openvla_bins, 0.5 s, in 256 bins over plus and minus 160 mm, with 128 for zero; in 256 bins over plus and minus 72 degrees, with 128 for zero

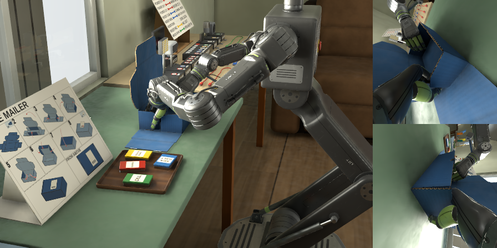R -45 -80 2096, -62 66 42, -26 33 -91, 12, tips 15 32 125, 21 60 125, 4 60 125, -13 61 122, -27 62 110. L -120 4 1889, -39 81 43, -27 35 -90, 0, tips 17 -41 124, 22 -53 126, 5 -52 125, -12 -51 121, -27 -50 109. Base. Camera 727, -1 -93 -37

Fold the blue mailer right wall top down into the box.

127 121 125 127 126 116 8 127 128 128 127 122 128 128 121 128 128 122 128 128 122 128 128 128 128 128 128 128 5 126 154 139 131 109 136 128 121 131 128 124 128 128 125 128 128 128 128
